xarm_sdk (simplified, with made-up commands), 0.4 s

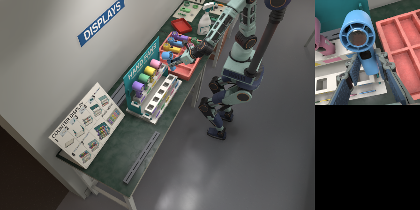R 398 346 186, 69 -2 -72, -2 -100 1, 34. Base. Camera -24 1387 1266, 27 -52 -81, -89 -45 0
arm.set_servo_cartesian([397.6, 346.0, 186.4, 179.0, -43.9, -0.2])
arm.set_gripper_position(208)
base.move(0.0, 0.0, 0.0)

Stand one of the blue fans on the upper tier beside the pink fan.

arm.set_servo_cartesian([415.2, 374.0, 224.3, 180.2, -61.4, -1.3])
arm.set_gripper_position(148)
base.move(0.0, -0.1, 0.0)
